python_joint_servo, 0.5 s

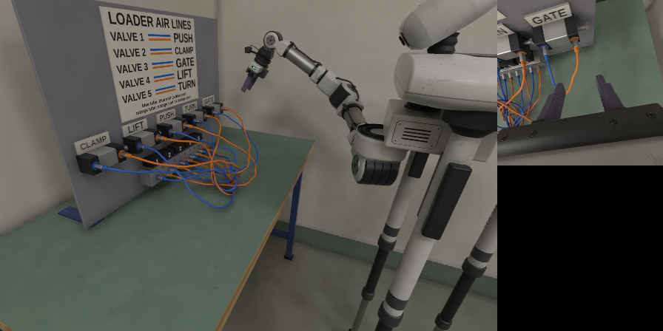R joints 71 108 -63 68 97 -92 2, 794 -326 307, 49 1 -87, 2 -100 0, 50. Torso joints 564. Base. Camera 304 758 503, 36 -82 -44, -91 -41 2
arm.servo_j([1.248, 1.883, -1.097, 1.186, 1.698, -1.598, 0.031])
arm.gripper.move(0.050)
torso.move(0.564)
base.move(0.000, 0.000, 0.000)

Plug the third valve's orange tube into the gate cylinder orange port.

arm.servo_j([1.300, 1.890, -1.061, 1.235, 1.724, -1.629, 0.044])
